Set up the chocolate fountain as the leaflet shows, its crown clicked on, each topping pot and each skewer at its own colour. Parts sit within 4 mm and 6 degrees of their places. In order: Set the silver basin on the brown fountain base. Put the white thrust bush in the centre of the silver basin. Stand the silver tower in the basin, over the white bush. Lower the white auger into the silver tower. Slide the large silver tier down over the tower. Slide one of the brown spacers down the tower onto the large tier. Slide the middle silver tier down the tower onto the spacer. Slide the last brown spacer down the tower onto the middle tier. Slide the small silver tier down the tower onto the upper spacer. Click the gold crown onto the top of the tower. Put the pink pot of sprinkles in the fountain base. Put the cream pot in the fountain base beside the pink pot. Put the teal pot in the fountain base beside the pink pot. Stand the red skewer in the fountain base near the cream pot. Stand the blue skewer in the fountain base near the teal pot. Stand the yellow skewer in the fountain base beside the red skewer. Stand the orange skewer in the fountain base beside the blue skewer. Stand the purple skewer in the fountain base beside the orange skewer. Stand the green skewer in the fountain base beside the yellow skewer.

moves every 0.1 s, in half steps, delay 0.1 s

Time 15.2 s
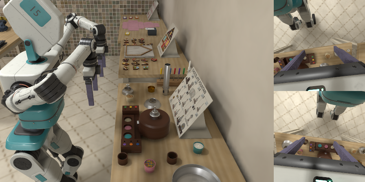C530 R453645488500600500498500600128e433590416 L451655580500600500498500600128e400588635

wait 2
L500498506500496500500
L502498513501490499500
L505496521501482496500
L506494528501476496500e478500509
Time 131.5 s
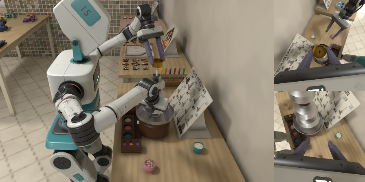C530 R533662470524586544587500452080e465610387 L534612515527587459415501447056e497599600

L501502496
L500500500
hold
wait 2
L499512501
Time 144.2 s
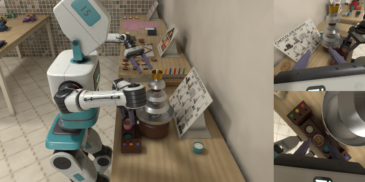C530 R494700511515598515569500428074e502609428 L519654578553558438424500435079e412618650

R538486410514482488500 L445572547499492499500
R547486412515482487500e404518357 L442572544497492497500
R551486416514482488500e390520372 L442574544497492497500
R554484419514482488500e382530389 L442574541499490499500
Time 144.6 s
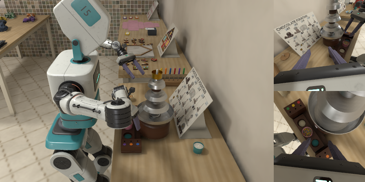C530 R503696491521594528579501438080e481613397 L507670589559554440429500430079e393617643

R554484419514482488500e383536411 L442578538499490499500
R549486422512484490500 L442578538499492499500
R535490440510488493500 L442580538499492499500
R521494460505492494500 L447580533499492499500
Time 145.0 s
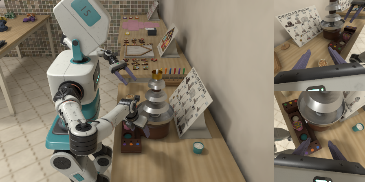C530 R514693474524588541586500449080e458621382 L494687598565551444434500425079e380624635

R511496480503496497500 L464576518500494500500
L485568505500496500500
L504552496
L512536490500498503500
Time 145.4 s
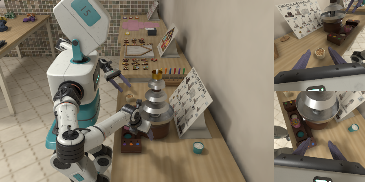C530 R516692470525586544587500451080e455622381 L488703601568549446438501422079e378632633

L510520493
L501506499501500501500
hold
L500500500
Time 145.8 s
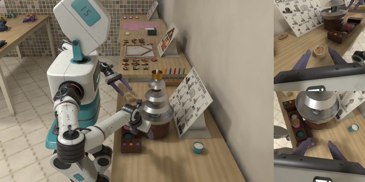C530 R516692470525586544587500451080e455622381 L489706600568550447438500421079e380632635

hold
hold
hold
L507510496
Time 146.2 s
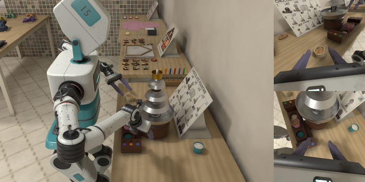C530 R516692470525587544587500451080e455622381 L489706600568550447438500421079e380632635

L514520491
L518528490
L519530488
L515524490
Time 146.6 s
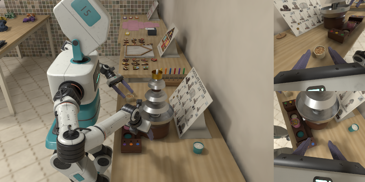C530 R516692470525587544587500451080e455622381 L493712597568550447438500421079e385637638

L510518493
L504510496
hold
hold
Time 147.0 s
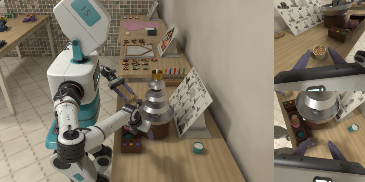C530 R516692470525587544587500451080e455622381 L495714596568550447438500421079e387638639

L500500500500500500460
L500500500500500500460
L500500500500500500460
L500500500500500500460
L500500500500500500490
L500500500500500500490
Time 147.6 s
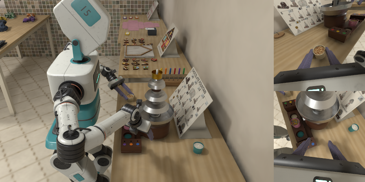C530 R516692470525587544587500451080e455622381 L495714596568550447438500421054e387638639

L500500500500500500490
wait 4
L500486500
L500470497500504500500
L501452479500514500500
L503440459500524500500
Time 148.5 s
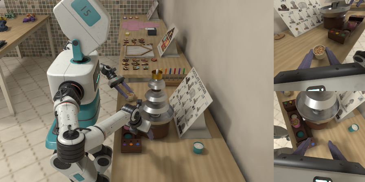C530 R516692470525587544587500451080e455622381 L495708594565550444435500424054e387634640

L504442438500530500500
L506450423499534499500e546488527
L509458415499534499500e560500529
L510466411499534499500
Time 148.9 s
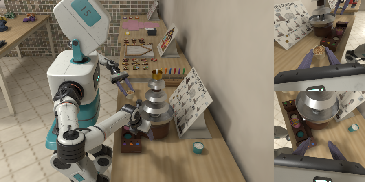C530 R516692470525587544587500451080e455622381 L496697578549551429418500443054e398629646

L510476411500532500500
L510484408500532500500
L504492405499532499500
L496498405499532499500
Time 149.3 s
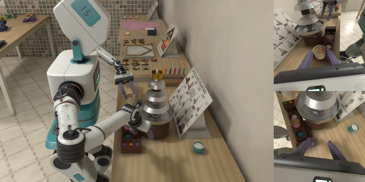C530 R516692470525587544587500451080e455622381 L497693557530550419406500466054e421630652

L487504406500532500500
L483512410500532500500
L484522424500528500500
L487526441500522500500e590508480
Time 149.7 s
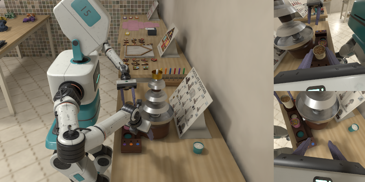C530 R516692470525587544587500451080e455622381 L494696537509551414401500490054e446633651

R500500500 L492518465500514500500
L498510484500506500500
R500500500 L500504497500502500500
L500500500
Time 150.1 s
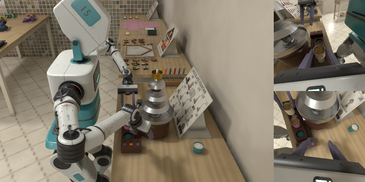C530 R516692470525587544587500451080e455622381 L493699532503551414400500497054e454634649

hold
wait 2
L500514500
L499528501
L499534501499500499500
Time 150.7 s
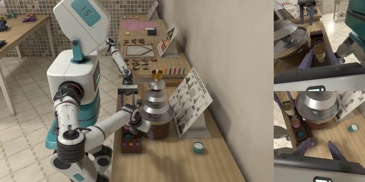C530 R516692470525587544587500451080e455622381 L493701532503551414400500497054e455635648

L500534500
L499530499
L500524500
L500516500
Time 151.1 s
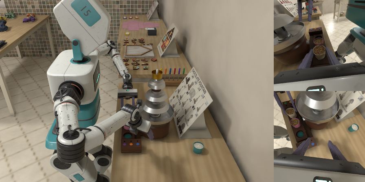C530 R516692470525587544587500451080e455622381 L493708532503550413400501497054e457639647

L500508500
L500504500
hold
hold
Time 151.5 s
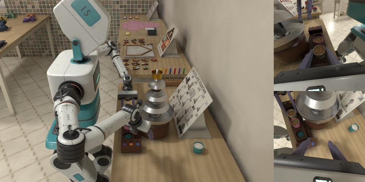C530 R516692470525587544587500451080e455622381 L493710532503550413400501497054e457639647

R517500500501500499500 L499500501500500500519
R538500497504502498500
R565500495507504496500
R589498490508506494500
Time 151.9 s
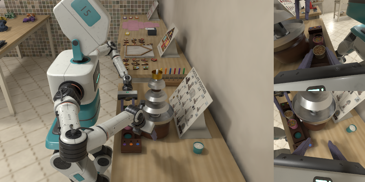C530 R524692469527585546586500450080e458622382 L492710532503550413400501497057e457639647

R602498489511506494500e537494516
R604500486513506493500e540498519 L501498501
R607502483512506490500e536502517 L502488507
R606508484512508490500 L500476517
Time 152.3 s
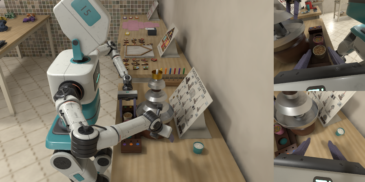C530 R547692466533579552584500446080e467621386 L493709533503550413400501497073e456638647

R606510493512508490500 L504458531500498500500
R608514500512508490500 L513442542503494500463
R606518504512508490500 L540440546506486500500
R602522508514508488500 L564444543507478501500
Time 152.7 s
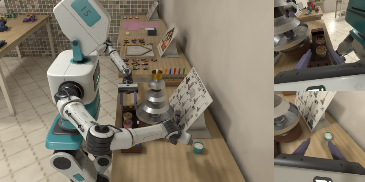C530 R571695466541571557581500442080e479628393 L497697542509552415400501491073e446633651

R588536514512508490500 L576448542509474503500
R570546519510506493500 L582448539509472503500
R543544521504504496500 L583448537509472503500
R520536516 L580448537509472503500
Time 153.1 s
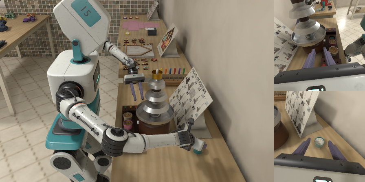C530 R586704469546565561579501439080e488638403 L515686551524558422404500470036e444630652

R507520510 L579450542509470503500
Re503504503 L575456543507470504500e514480497
L558468535507478504500
L537480524504486501500
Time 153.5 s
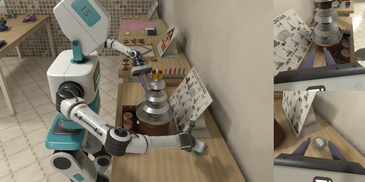C530 R587706471547564560579500438080e489640404 L531676559537564432412500452036e447626651

L517492514501492501500
hold
hold
hold
hold
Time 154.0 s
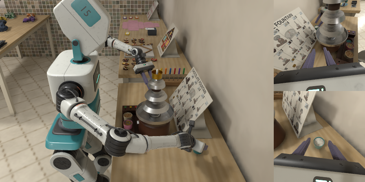C530 R587706471547565560579500438080e489640404 L533675561539564434414500449036e447625651

R503510503
R506522508
R507530513
R510530512
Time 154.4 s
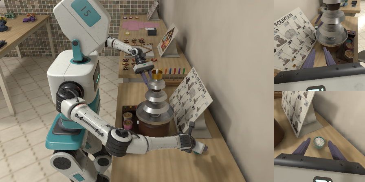C530 R588710472547565560579500438080e490642406 L533675561539564434414500449036e447625651

R509526511
R507518507
R504510504
hold
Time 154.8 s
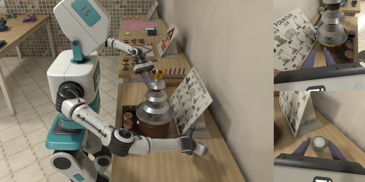C530 R590715474547565560579500438080e492645409 L533675561539564434414500449036e447625651

hold
R500500500500500500460
R500500500500500500460
R500500500500500500460
hold
R500500500500500500460
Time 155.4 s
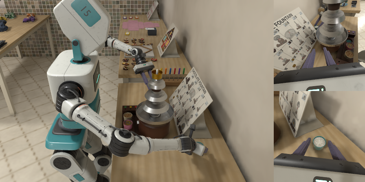C530 R590715474547565560579500438057e492645409 L533675561539564434414500449036e447625651

R500500500500500500490
R500500500500500500490
R500500500500500500490
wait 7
R500486500
R496470499500498500500
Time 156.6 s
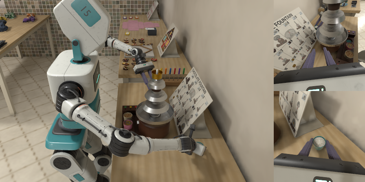C530 R590714474547565560579500438055e492645409 L533675561539564434414500449036e447625651

R473450499500490500500e488464475
R445442500500484500500 L500500500
R424448497500482500500
R408462496501480501500
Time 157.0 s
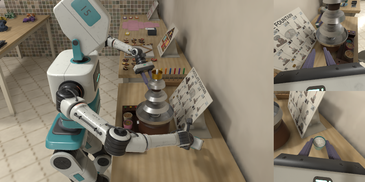C530 R579703474542565564584499446055e486637400 L533675561539564434414500449036e447625651

R399470496501478501500
R398472494500478500500
R398474494500480500500
R399476493501480501500
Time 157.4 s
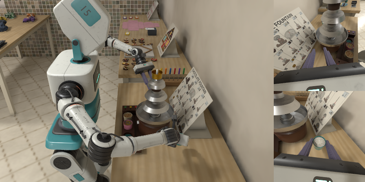C530 R557696473532565569591499459055e473633389 L533675561539564434414500449036e447625651

R398476492501480501500
R398476494501480501500
R397478502501480501500e443488473
R397484510500480503500e448488479
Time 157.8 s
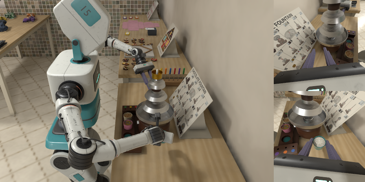C530 R534691472521564573596500472055e459631382 L533675561539564434414500449036e447625651

R400490524499480501500e459494486
R402498537500480500500e470500491
R409508549501480501500e486502495
R417516556501482501500e501506501
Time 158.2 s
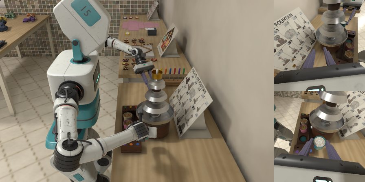C530 R513691480510565576599500487055e451631380 L533675561539564434414500449036e447625651

R423522562500482500500e516504504
R428526564500482500500
R439528558501484501500
R452528548501488501500
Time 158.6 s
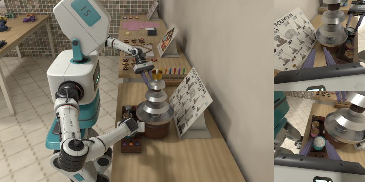C530 R497697493500565576600500500055e457632382 L533675561539564434414500449036e447625651

R473518529500492500500
R489510512
R496504502
hold
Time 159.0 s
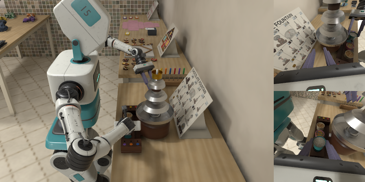C530 R494699497497565576600500503055e461634383 L533675561539564434414500449036e447625651

hold
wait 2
R500514500
R501528501
R501534501
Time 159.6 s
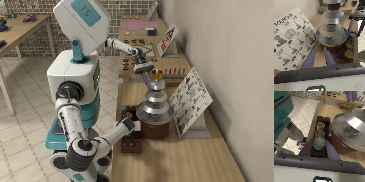C530 R493702497497565576600500503055e462635383 L533675561539564434414500449036e447625651

R500534500
R500528500
R500522500
R499516499
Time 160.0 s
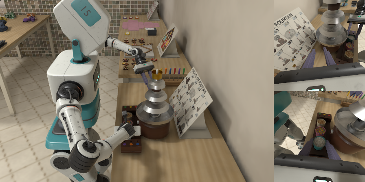C530 R494708498497564576600500503055e463637384 L533675561539564434414500449036e447625651

R500510500
hold
hold
R500502500500500500519 L506500514500496500500
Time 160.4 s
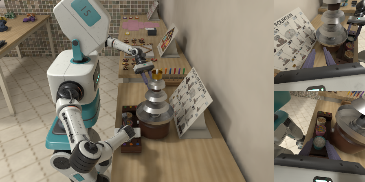C530 R494710498497564576600500503055e463638385 L533675561539564434414500449036e447625651

L514498532501490501500
L524496556503482503500
L533494578504476501500
L539492592504474501500
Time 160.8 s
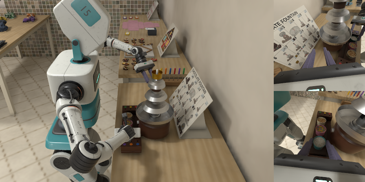C530 R494711498497564576600500503075e463638385 L537675570545566439420500440036e443626652

R499496499 L540490595504472504500
R500484492 L541488596504470504500
R504468482 L541486596504470504500
R513450466500504500500 L540486595504470504500
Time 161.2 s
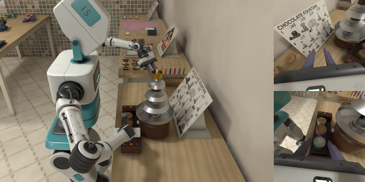C530 R494708496498564576600500503074e461636383 L546672592555569452435500424036e439627652

R528438452500508500500 L541484594504470504500
R551446443500514500500 L541484594504468504500
R576462440500520500500 L542486595504468504500
R589472438500524500500 L545492595504470504500
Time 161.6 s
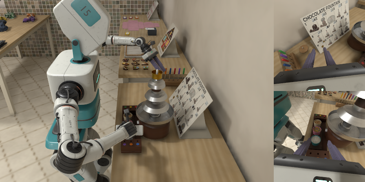C530 R502696485504565576600500494074e451632380 L556668613562572468454500411036e441626652

R593478439500524500500 L545498595503470506500e525486494
R596482442500524500500 L544502594502468504500e528484494
R599488445500524500500 L544504594502468504500e532486492
R599494445500524500500 L545510595503468506500
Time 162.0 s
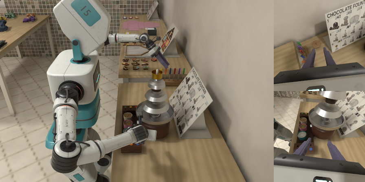C530 R523691472518565574597500476074e452631380 L566668634565574484476500403036e448623650

R599498445501526499500 L545516592503468506500
R597498443501526499500e524496506 L542526581502470504500
R587498442499524499500 L539532564503474503500
R564496453499518499500 L531538537
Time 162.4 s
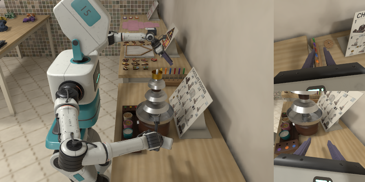C530 R545691459532564570591500458074e457631381 L575672653563577499499500400036e459622647

R539496468500512500500 L520536511503496500500
R518498484 L509522503
R504498496499502499500
R500500500499502499500 L500500500
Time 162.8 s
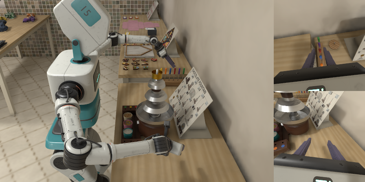C530 R552690453537564567588501452074e458631382 L579678656563578503503501400036e462623645

hold
hold
R500500500
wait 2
L504508498
